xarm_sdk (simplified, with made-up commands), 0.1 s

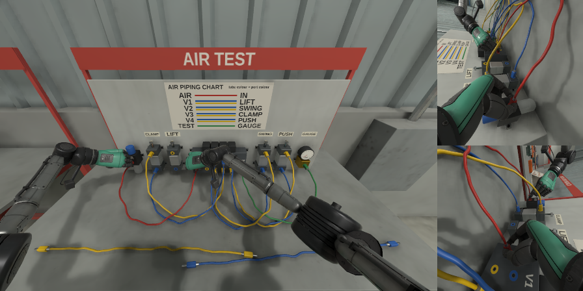R 633 104 931, 63 2 -78, -4 100 0, 1, tips 17 35 124, 16 57 126, 7 45 63, -10 43 56, -22 41 51. L 634 418 951, 68 -1 -73, 1 100 0, 0, tips 16 -36 124, 17 -59 125, 7 -45 63, -10 -43 56, -22 -42 51. Base. Head 0 30. Camera 113 0 1395, 84 0 -54, 0 -100 0
right.set_servo_cartesian([633.4, 104.0, 930.6, -179.7, 38.8, -177.4])
right.set_gripper_position(13)
right.move_thumb(17.3, 34.8, 123.9)
right.move_index(16.3, 57.0, 125.8)
right.move_middle(6.8, 45.5, 62.5)
right.move_ring(-9.7, 42.9, 55.9)
right.move_little(-21.8, 41.5, 51.0)
left.set_servo_cartesian([633.7, 418.4, 951.1, -179.8, 43.2, 179.8])
left.set_gripper_position(3)
left.move_thumb(16.2, -36.3, 123.8)
left.move_index(17.1, -58.6, 125.0)
left.move_middle(6.7, -44.7, 62.8)
left.move_ring(-10.5, -43.2, 55.8)
left.move_little(-21.9, -41.9, 51.0)
base.move(0.0, 0.0, 0.0)
head.move(-0.1, 29.8)

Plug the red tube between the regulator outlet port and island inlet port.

right.set_servo_cartesian([643.4, 101.1, 929.1, -179.4, 43.3, -177.2])
right.set_gripper_position(4)
right.move_thumb(18.3, 65.4, 110.0)
right.move_index(21.7, 26.4, 109.9)
right.move_middle(6.8, 45.6, 62.6)
right.move_ring(-9.8, 43.2, 55.8)
right.move_little(-21.3, 41.1, 51.4)
left.set_servo_cartesian([644.1, 419.6, 950.2, -179.8, 45.2, 180.3])
left.set_gripper_position(0)
left.move_thumb(17.6, -65.7, 110.0)
left.move_index(21.2, -28.5, 110.2)
left.move_ring(-10.7, -43.5, 55.5)
left.move_little(-21.2, -41.1, 51.3)
base.move(-0.4, -0.1, 0.0)
head.move(0.1, 29.7)
